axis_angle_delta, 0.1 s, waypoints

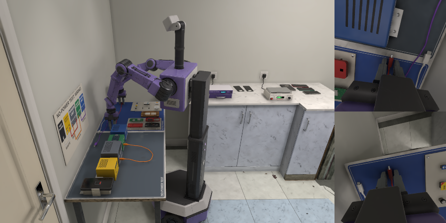R 654 -207 15, 6 -16 -99, -94 -35 0, 22. L 497 204 16, -7 16 -98, 92 39 0, 22. Base. Camera -413 1493 944, 31 -83 -46, -94 -34 0

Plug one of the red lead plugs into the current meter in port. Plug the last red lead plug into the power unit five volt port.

right position: 0.0 0.0 0.0; rotation: -0.46 0.10 -0.88 0.6; gripper: 0.0
left gripper: 0.0
base: 0.0 0.0 0.0
